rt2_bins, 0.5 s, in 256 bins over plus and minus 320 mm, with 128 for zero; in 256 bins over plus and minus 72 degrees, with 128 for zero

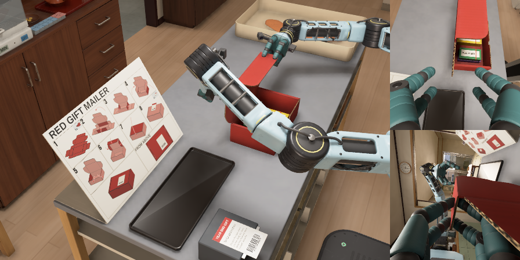R 546 -84 1063, 1 100 1, 14 1 -99, 0, tips 19 -5 130, 19 7 130, -19 0 128, -19 -12 131. L 581 194 1074, -1 -59 -81, -100 -6 5, 61, tips 19 39 131, 19 -39 131, -19 -39 131, -19 38 131. Base. Camera 187 1087 1764, 37 -67 -64, -88 -47 -1

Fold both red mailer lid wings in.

0 128 128 127 128 120 128 255 128 128 128 128 128 129 128 128 128 128 128 128 128 128 128 128 128 127 115 128 128 128 128 128 128 128 128 128 128 128 128 128 128 128
